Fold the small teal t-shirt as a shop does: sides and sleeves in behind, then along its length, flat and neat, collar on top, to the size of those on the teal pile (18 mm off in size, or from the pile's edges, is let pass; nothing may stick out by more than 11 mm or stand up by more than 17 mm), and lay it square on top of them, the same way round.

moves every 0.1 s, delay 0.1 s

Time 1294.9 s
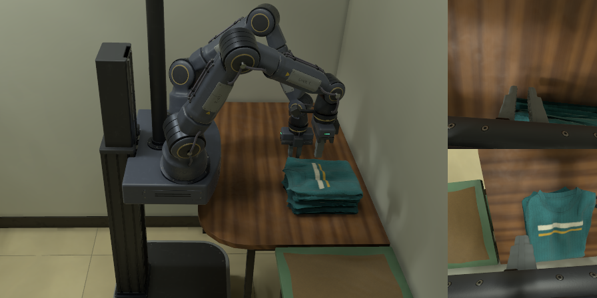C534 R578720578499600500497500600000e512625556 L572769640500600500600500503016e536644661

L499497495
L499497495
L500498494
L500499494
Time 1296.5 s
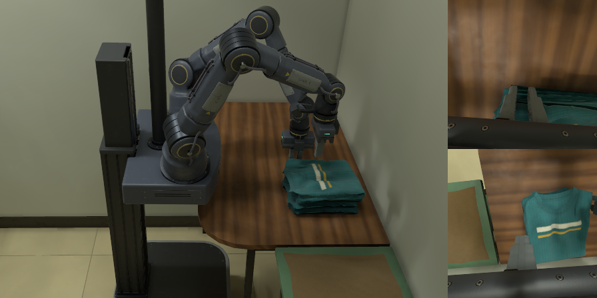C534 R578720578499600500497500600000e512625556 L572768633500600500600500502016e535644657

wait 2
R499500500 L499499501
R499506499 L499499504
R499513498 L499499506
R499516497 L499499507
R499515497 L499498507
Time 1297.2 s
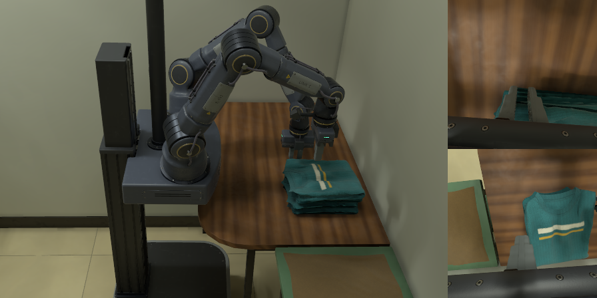C534 R578724578499600500497500600000e513626556 L572768634500600500600500502016e535644658

R498515497 L499498506
R498515498 L499497505
R499515498 L499495505500498499500
R499514498500500499500 L499493505500496500500
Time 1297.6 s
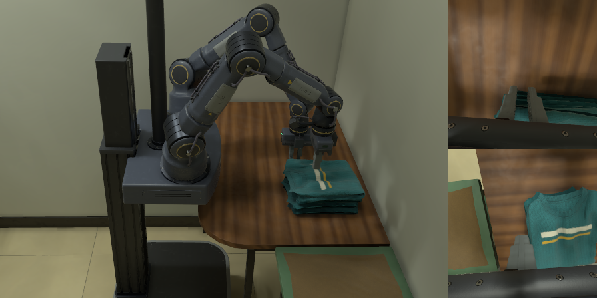C534 R578730576499600500497500600000e516627557 L572767636500600500600500502016e535643659

R499514498 L499491504500495500500
R499514498 L500488504500495500500
R499514498 L500485504500495500500
R498514498 L500484503500495500506
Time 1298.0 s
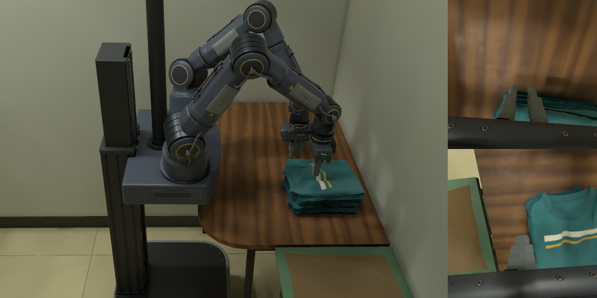C534 R578737575500600500497500600000e519629557 L572763638500600500600500509016e533641661

R498513499 L499484502500495500500
R498513499 L499484502500495500510
R499513499 L500485501500491500500
R499513499 L500486501500486500507
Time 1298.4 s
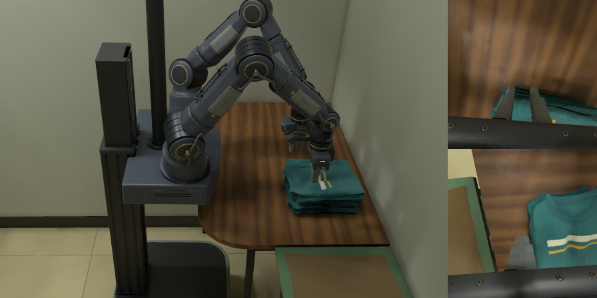C534 R578743575500600500497500600000e522631557 L573756639500600500598500517026e529637663

R499512499 L500486500500484500500e491493493
R499512499 L500485500500484500504
R499512499 L500486500500484500500
R499512499 L501486501500483500504
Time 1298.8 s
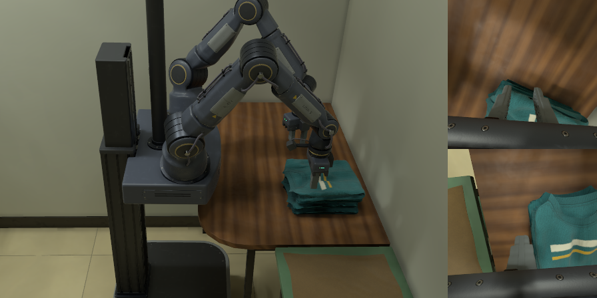C534 R578748574500600500497500600000e525633558 L573751639500600500592500539034e525634661

R499511500 L501485500500483500500
R498511500 L500485500500484500504
R498511499 L500486500500484500500
R498511499 L501485500501483500504
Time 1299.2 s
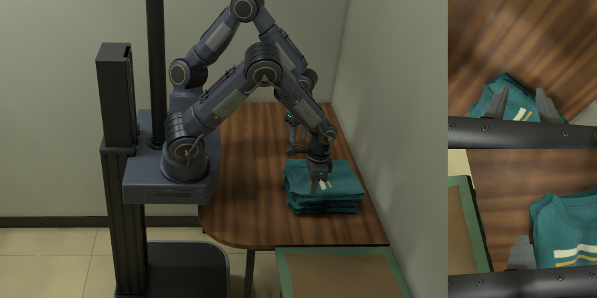C534 R578753574500600500497500600000e528635558 L574745639500600500580500560042e522632660

R499511500 L501485499500484500500
R499510500 L500485499500484500504
R499510500 L500485500500484500500
R499510500 L501485499500484500504
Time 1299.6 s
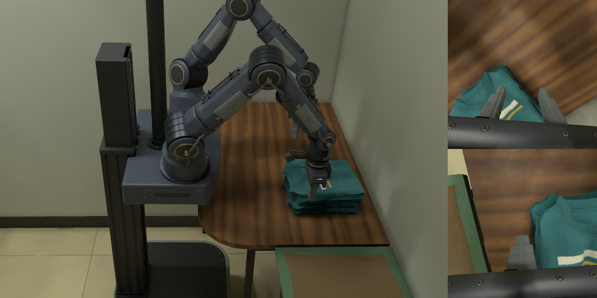C534 R577758574500600500497500600000e531637559 L574739638500600500563500577050e518630659

R499509500 L502485499500484500500
R499509500 L501484498500483500504
R499509500 L500484498500484500500
R499509500 L501484498500484500504
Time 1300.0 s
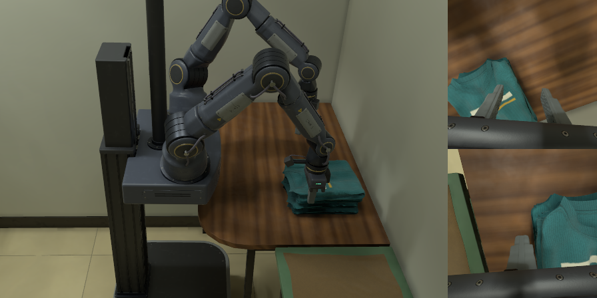C534 R577762573500600500497500600000e534639559 L575733638500600500543500590058e515628658

R499508501 L502485498500484500500
R499508501 L502484497500483500504
R499507501 L502484497500484500500
R499507501 L501484497500484500504
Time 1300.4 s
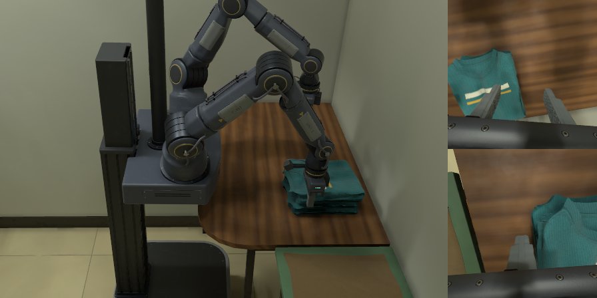C534 R577766574500600500497500600000e536642560 L576726636500600500521500598066e512627656

R499507501 L501483496500484500500
R499506501 L501484496500485500500e494500491
R499503501 L501490498500490500500
hold
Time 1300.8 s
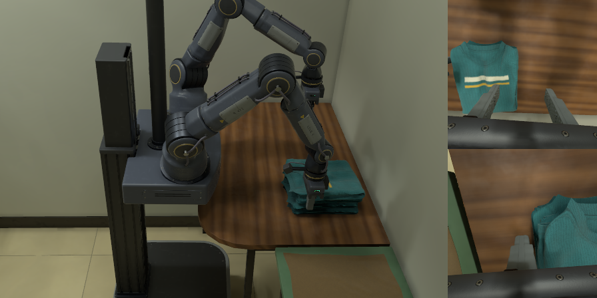C534 R577769574500600500497500600000e538644561 L577720635500600500499500600070e509626654

hold
hold
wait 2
R499500502
R499500504500501499500
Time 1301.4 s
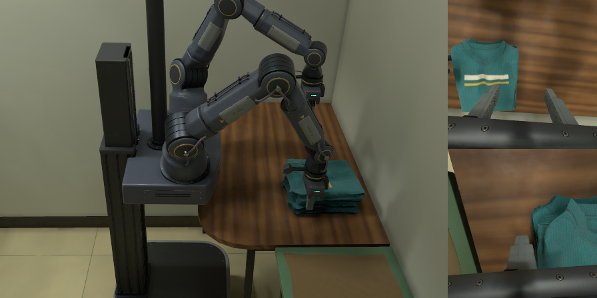C534 R577769574500600500497500600000e538644561 L577720635500600500497500600070e509626653

R499499505
R499499506 L498499500
R499499506
R499499505
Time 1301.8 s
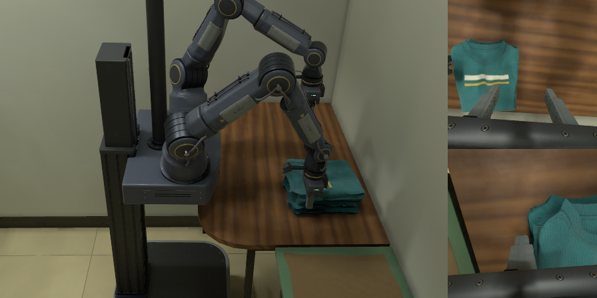C534 R577769576500600500498500600000e538644562 L577720635500600500498500600070e509626653

R499499504
R499500504
R499500504
R499499504
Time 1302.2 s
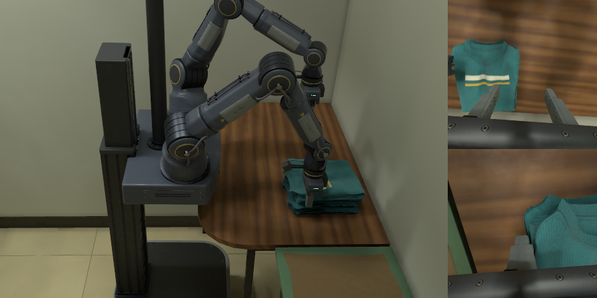C534 R577769577500600500498500600000e538644563 L577720634500600500498500600070e509626653

R499499504
R499499503
R499499502
hold
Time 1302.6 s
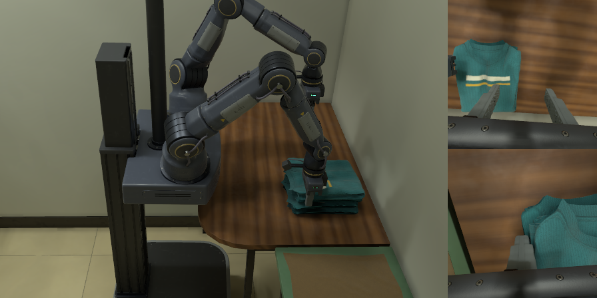C534 R577769579500600500498500600000e538644564 L577720635500600500498500600070e509626653

hold
R499499501
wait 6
R500499501
hold
hold
hold
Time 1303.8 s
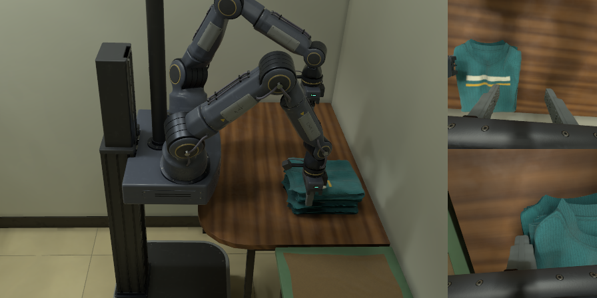C534 R577769579500600500498500600000e538644564 L577720635500600500498500600070e509626653

R499499497
R499499495
R499499494500499500500
R499498494
R499497495
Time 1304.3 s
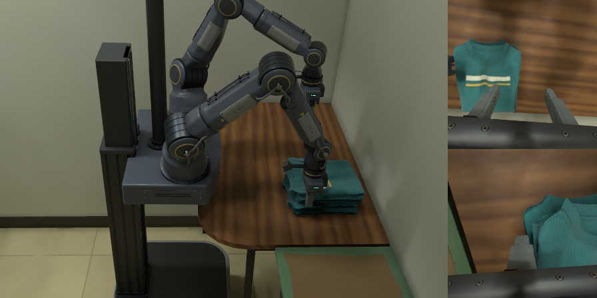C534 R577769577500600500498500600000e538644563 L577720635500600500498500600070e509626653

R499497496
R499495497
R499493497
R500489498
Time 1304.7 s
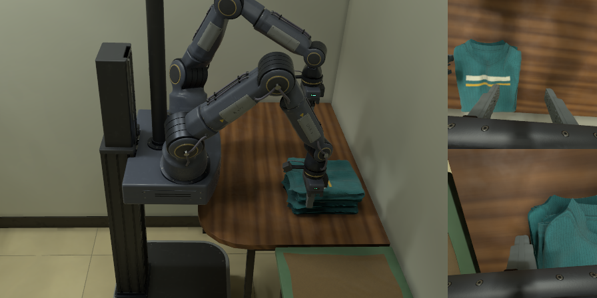C534 R577768575500600500497500600000e537643561 L577720635500600500498500600070e509626653

R500486498
R500483499
R499483499
R499483499
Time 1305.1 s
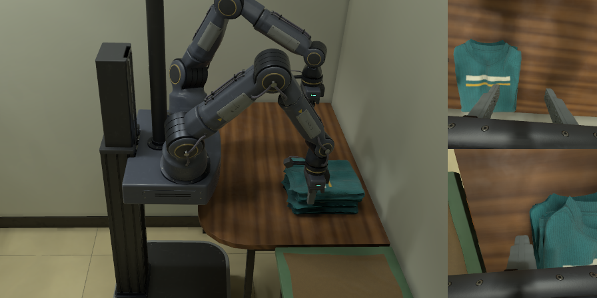C534 R577763574500600500497500600000e534640560 L577720635500600500498500600070e509626653

R500482499500500500512
R500482500
R499483501500500501519
R499482501
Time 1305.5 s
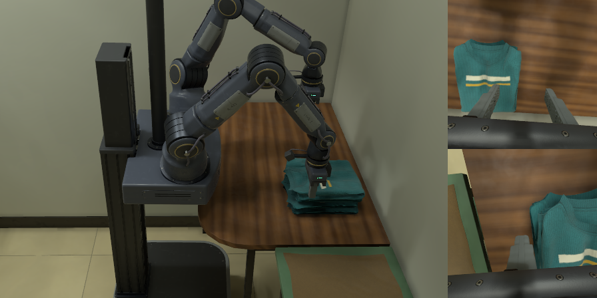C534 R578756574500600500497500600000e530636559 L577720635500600500498500600070e509626653

R500482501500500500523
R499482501
R499482502499500500508
R499481502
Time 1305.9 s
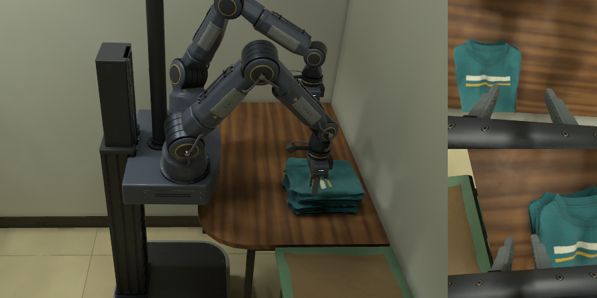C534 R578749574500600500497500600026e526633558 L577720635500600500498500600070e509626653

R500481502500500500507
R500480502
R499480503500500500507
R499479504
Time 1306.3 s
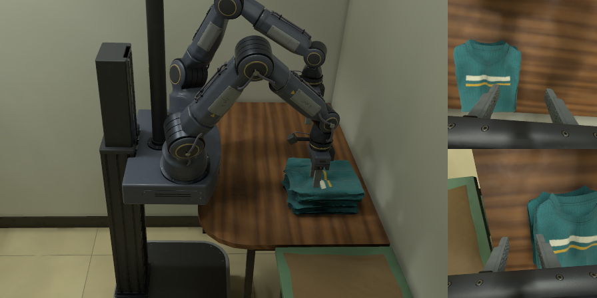C534 R578741575500600500497500600041e521630557 L577720635500600500498500600070e509626653

R499479504500500500507
R500480503
R500479503500500500508
R499478504
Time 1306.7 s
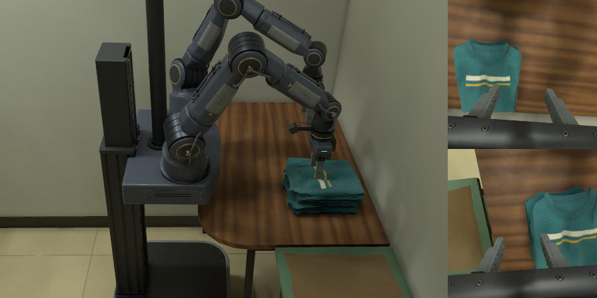C534 R578733576500600500497500600055e517628557 L577720635500600500498500600070e509626653

R499478505500500500507
R499477505
R500478505
R499486504
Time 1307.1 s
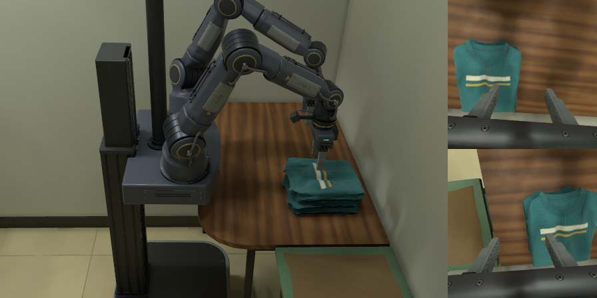C534 R578724578500600500497500600070e513626557 L577720635500600500498500600070e509626653

R499494502
hold
hold
hold
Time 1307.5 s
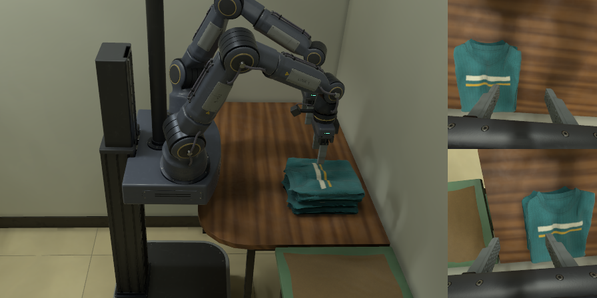C534 R578720579500600500497500600070e512625557 L577720635500600500498500600070e509626653

hold
hold
hold
hold
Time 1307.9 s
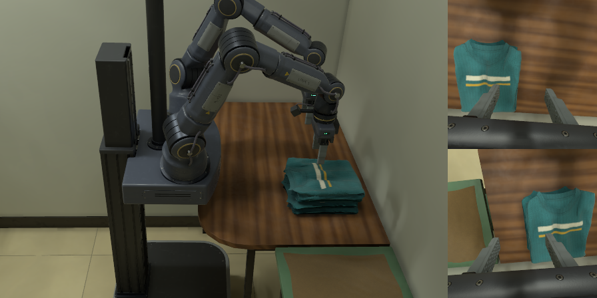C534 R578720578500600500497500600070e512625557 L577720635500600500498500600070e509626653

hold
hold
hold
hold
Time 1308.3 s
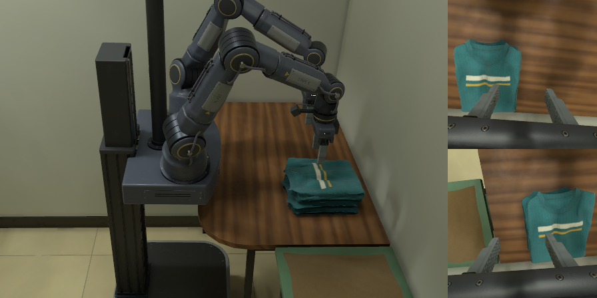C534 R578720578500600500497500600070e512625557 L577720635500600500498500600070e509626653

done
